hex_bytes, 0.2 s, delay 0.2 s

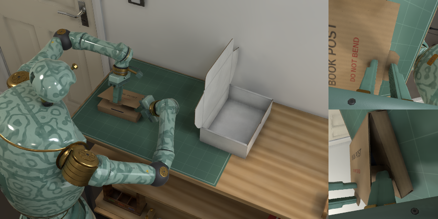R -149 1405 1344, -65 56 51, 44 83 -34, 0. L -237 1356 1362, -17 91 -37, -40 -41 -82, 22. Base. Camera 2269, -2 72 69, 100 2 0

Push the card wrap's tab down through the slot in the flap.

800800800800800800FFF8018158359C67FD804CDD800800800
